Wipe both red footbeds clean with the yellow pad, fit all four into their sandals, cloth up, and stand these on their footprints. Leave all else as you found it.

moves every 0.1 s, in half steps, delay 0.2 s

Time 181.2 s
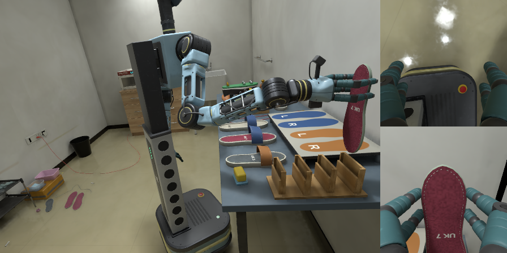C521 R612539394600504495495500400059t519463631i519538631m481538631r481462631e494562432 L442696578505596529593486533112t519566631i519434631m481434631r481566631e450571584

R522494655494458511500
R523496657494458511500
R522496655494456511500
R522496655493456512500
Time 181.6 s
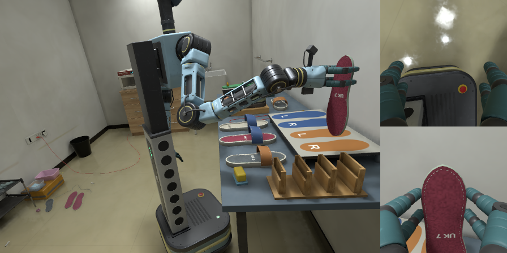C521 R615537419598510517517497401059t519463631i519538631m481538631r481462631e495561430 L442696578505596529593486533112t519566631i519434631m481434631r481566631e450571584

R521496657495456514500
R521496657493456512500e557482468
R516494656493456512500e564480469
R506494653491456511500e568478471
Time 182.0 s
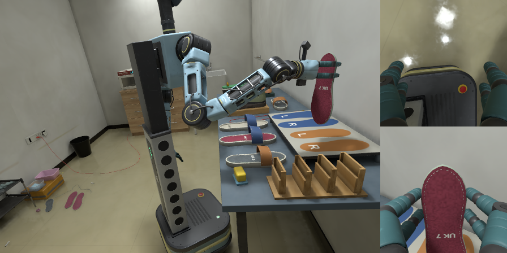C521 R620536449589519542543496410059t519463631i519538631m481538631r481462631e502559426 L443696578505596529593486533112t519566631i519434631m481434631r481566631e450571584

R494492649491456508500e567476476
R476490646490454507500
R460486644488452506500
R444486641485452503500
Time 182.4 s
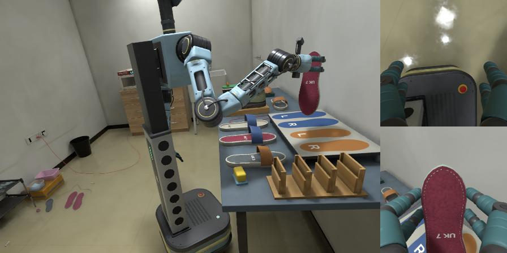C521 R620536471577526559562495422059t519463631i519538631m481538631r481462631e513555422 L443696578505596529593486533112t519566631i519434631m481434631r481566631e450571584

R433484637483450502500
R424484636482450501500
R421482633483450502500
R419482635483450502500
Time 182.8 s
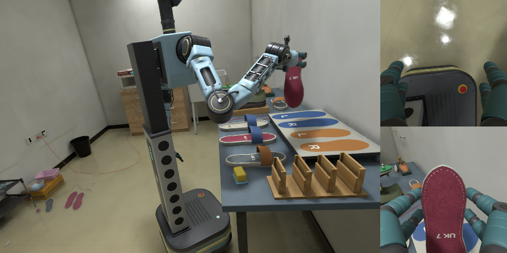C521 R609533498555534576583490445059t519463631i519538631m481538631r481462631e523551419 L443696578505596529593486533112t519566631i519434631m481434631r481566631e450571584

R419482632483448499500
R415488627483448499500
R411494619481448498500
R403504607478448496500
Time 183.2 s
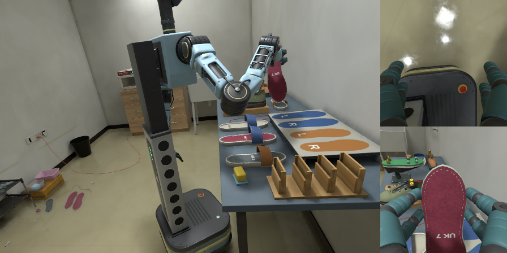C521 R595531521531543585595486472059t519463631i519538631m481538631r481462631e538544421 L443696578505596529593486533112t519566631i519434631m481434631r481566631e450571584

R393514594476446495500
R382528578473444492500
R374540565473442489500
R369550553471440488500
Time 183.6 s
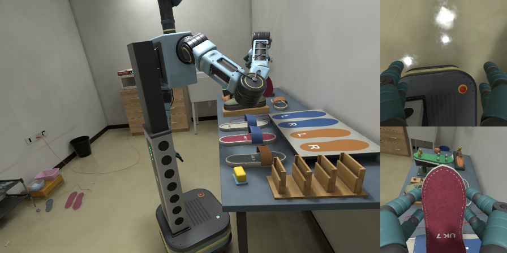C521 R580532536510552585598483499059t519463631i519538631m481538631r481462631e550542430 L443696578505596529593486533112t519566631i519434631m481434631r481566631e450571584

R365556545473440487500
R362560538471440485500
R363562531469440484500
R368568517468440483500
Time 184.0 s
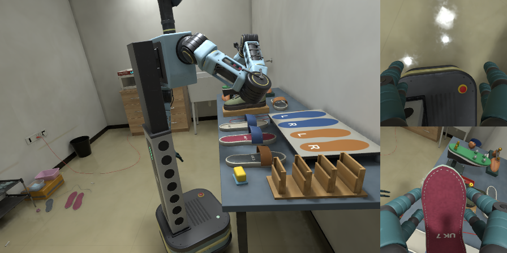C521 R558542545488565575592479534059t519463631i519538631m481538631r481462631e555544441 L443696578505596529593486533112t519566631i519434631m481434631r481566631e450571584

R374574504467440480500
R384582484466440479500
R392586467465440476500
R398594449464440475500
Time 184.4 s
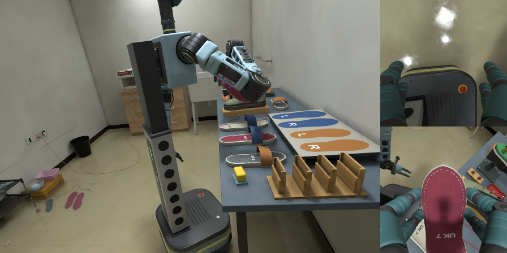C521 R536554548473580554572479566059t519463631i519538631m481538631r481462631e558546452 L443696578505596529593486533112t519566631i519434631m481434631r481566631e450571584

R403598439464440472500
R407600431464440472500
R410598431464442472500
R423584439468450476500
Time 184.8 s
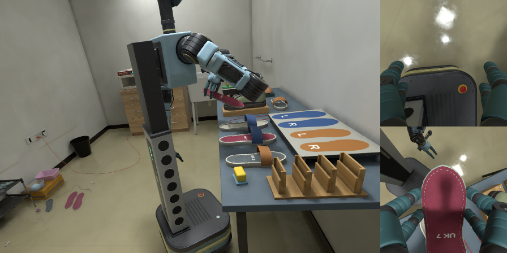C521 R519571539473593526541487590059t519463631i519538631m481538631r481462631e558549459 L443696578505596529593486533112t519566631i519434631m481434631r481566631e450571584

R441564452476462482500
R465538470486478489500
hold
R495504494497496498500
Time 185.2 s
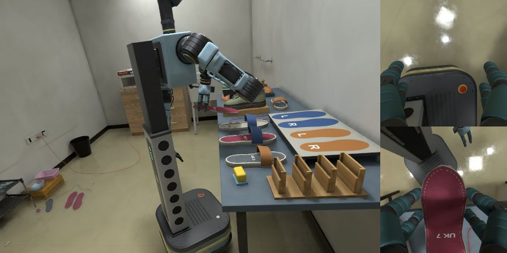C521 R506585529482598503514499599059t519463631i519538631m481538631r481462631e556551465 L442696578505596529593486533112t519566631i519434631m481434631r481566631e450571584

hold
hold
hold
hold
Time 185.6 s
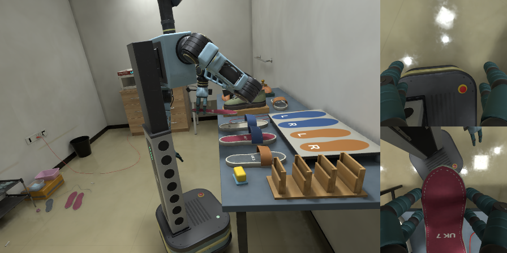C521 R505586528483599501511501599059t519463631i519538631m481538631r481462631e556552466 L443696578505596529593486533112t519566631i519434631m481434631r481566631e450571584

hold
R498500499
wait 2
R508512496502500501500
R518526493
R532544492
R543556490502500501500
R553558490
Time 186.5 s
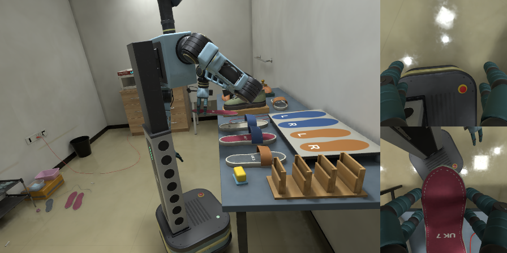C521 R507589527483598501511501599059t519463631i519538631m481538631r481462631e556551462 L442696578505596529593486533112t519566631i519434631m481434631r481566631e450571584

R560552491
R562544492
R563536493
R562532495501500496500
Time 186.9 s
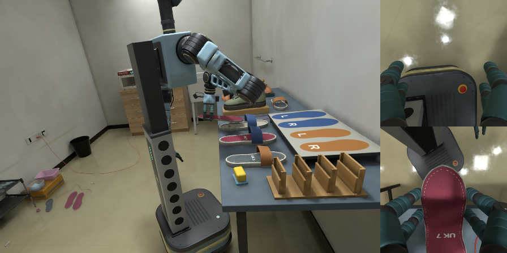C521 R516598526482598502511500599059t519463631i519538631m481538631r481462631e557549454 L443696578505596529593486533112t519566631i519434631m481434631r481566631e450571584

R560528493500500493500
R558524494500500490500
R554522496500500490500
R552522497499500489500
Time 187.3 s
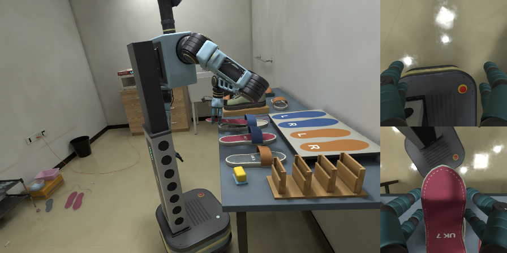C521 R527604525484599502511500599059t519463631i519538631m481538631r481462631e558547451 L443696578505596529593486533112t519566631i519434631m481434631r481566631e450571584

R550520498499500489500
R545518497499500489500
R542516497500500490500
R538514499500500490500
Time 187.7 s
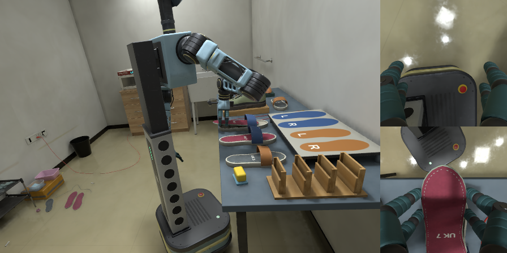C521 R536608525489599501510500599059t519463631i519538631m481538631r481462631e558545450 L443696578505596529593486533112t519566631i519434631m481434631r481566631e450571584

R536512500
R527510501500500493500
R518506499
hold
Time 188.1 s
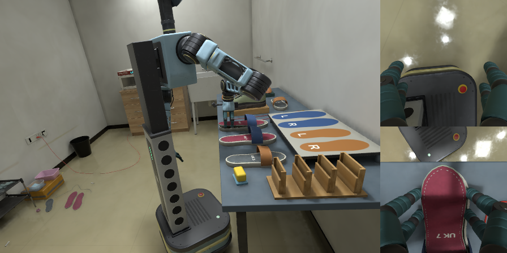C521 R543610525494600501511500599059t519463631i519538631m481538631r481462631e559545449 L443696578505596529593486533112t519566631i519434631m481434631r481566631e450571584

R504500498500500497500
hold
hold
hold
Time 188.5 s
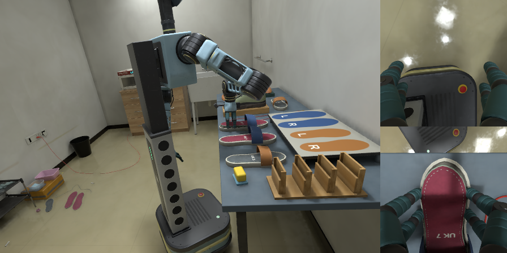C521 R545611524496600501510499599059t519463631i519538631m481538631r481462631e559544449 L443696578505596529593486533112t519566631i519434631m481434631r481566631e450571584

hold
R496500502
R496498505498502499500
hold
hold
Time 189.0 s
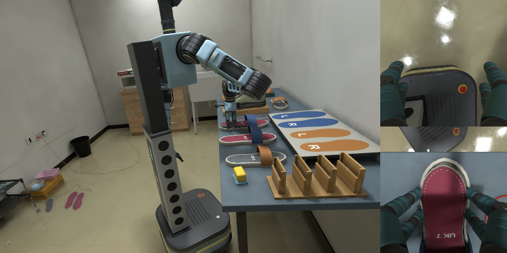C521 R545611525496600501511500599059t519463631i519538631m481538631r481462631e559545450 L443696578505596529593486533112t519566631i519434631m481434631r481566631e450571584

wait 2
R498498499t500512499i500480497m500480497r500520497
R498496499t500504500i500493500m500493500r500507500
R498494499t500499500i500501500m500501500r500499500
Rt500497500i500503500m500503500r500497500
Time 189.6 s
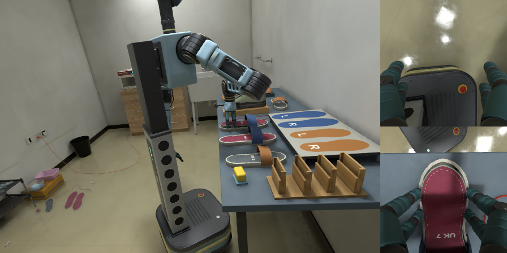C521 R545611525497600500511500599060t519462631i519538631m481539631r481462631e559545450 L443696578505596529593486533112t519566631i519434631m481434631r481566631e450571584

Rt500495500i500505500m500505500r500495500
Rt500494500i500506500m500506500r500494500
Ri500504500m500503500r500496500
Rt500498500i500502500r500498500
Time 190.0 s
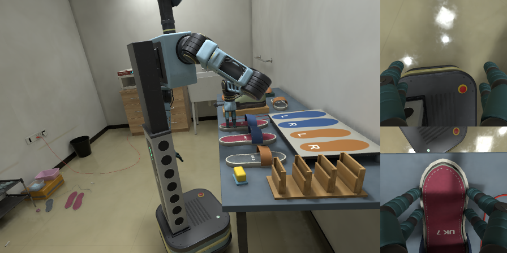C521 R545610525497600500511500599069t519457631i519543631m481543631r481457631e559545450 L443696578505596529593486533112t519566631i519434631m481434631r481566631e450571584

R498496499501500498500t500512500i500489500m500489500r500511500
R498490499501500496500
R508488499499500494500t500512500i500489500m500489500r500511500
R522492497499500494500t500507500i500488500m500488500r500512500
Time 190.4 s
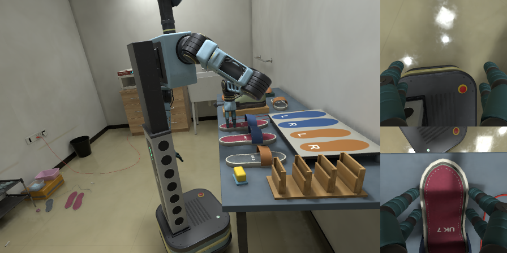C521 R545610525497600501511500599058t519464631i519538631m481538631r481462631e559545450 L443696578505596529593486533112t519566631i519434631m481434631r481566631e450571584

R536496495t500505500i500495500m500495500r500505500
R545502494t500505500i500495500m500495500r500505500
R540508493i500496499m500496499r500504499
R526514495t500508498i500487497m500487497r500513497
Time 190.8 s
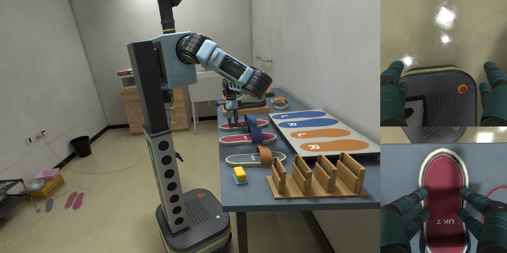C521 R550609525500600500511500599042t519471631i519530631m481530632r481470632e560543449 L443696578505596529593486533112t519566631i519434631m481434631r481566631e450571584

R514516498t500504499i500494499m500494499r500506499
R504514498t500499500i500501500m500501500r500499500
hold
R498506499i500504501m500505501r500495501
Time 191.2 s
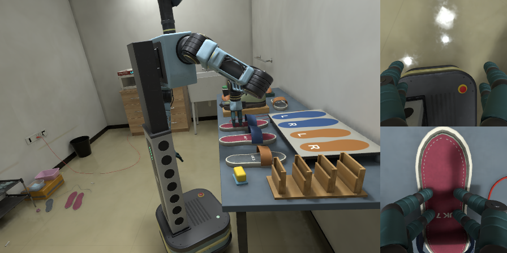C521 R554611524500600500511500599029t519477630i519522630m481522630r481478630e560543449 L443696578505596529593486533112t519566631i519434631m481434631r481566631e450571584

Rt500496501i500503501m500504501r500495501
hold
Ri500503501m500503501r500496501
Rt500497501m500503501r500496501
Rt500497501m500503501
R498502499t500489501i500510501m500511501r500489501
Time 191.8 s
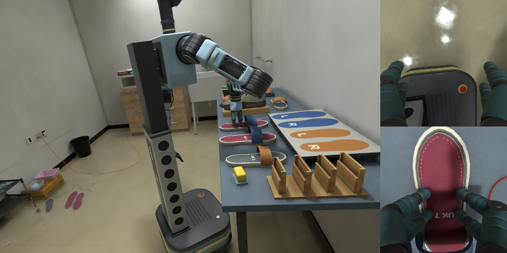C521 R554611524500600500511500599036t519474631i519526631m481526631r481474631e560543449 L442696578505596529593486533112t519566631i519434631m481434631r481566631e450571584

R500496497t500475500i500525500m500525500r500474500
R500492497t500462497i500530499m500536498r500460497
R502490497t500468496i500522499m500524499
R504492498t500489499m500511499r500487498
R507496498t500503501m500501500r500502500
